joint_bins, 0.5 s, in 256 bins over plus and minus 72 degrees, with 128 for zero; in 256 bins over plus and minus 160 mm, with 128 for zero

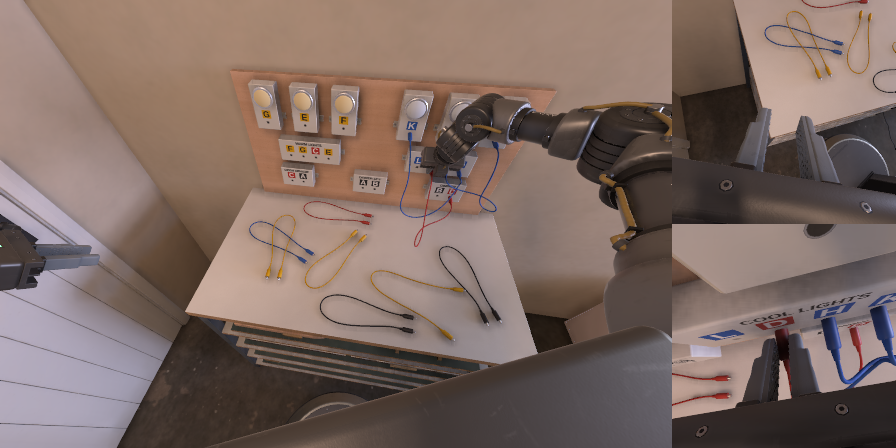R joints 90 47 -104 77 -55 -23 139, 693 -463 235, 52 -21 -83, -37 -93 0, 11. L joints 40 76 -25 118 -67 7 79, 487 390 338, 44 -50 -74, -75 -67 0, 25. Torso joints 874. Base. Head -13 50. Camera 123 -16 746, 63 -14 -77, -22 -98 0

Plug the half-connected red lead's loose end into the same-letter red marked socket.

127 125 128 119 130 132 123 1 130 126 127 127 126 127 128 59 128 128 128 128 128 128
